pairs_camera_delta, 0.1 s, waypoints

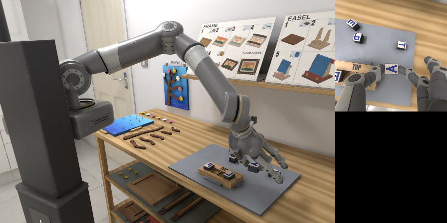R 307 189 864, 41 71 58, 74 11 -66, 30, tips 0 -27 175, 30 95 176, 0 26 177, -30 96 176. Camera 555, -6 -95 -30

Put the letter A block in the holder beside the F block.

position x=-50 y=-3 z=+20 rotation rx=+2.3 ry=+32.2 rz=+10.0 grip=-14 thumb thumb_x=+0 thumb_y=+14 thumb_z=-5 index index_x=+0 index_y=+0 index_z=+0 middle middle_x=+0 middle_y=-23 middle_z=-8 ring ring_x=+0 ring_y=+0 ring_z=+0
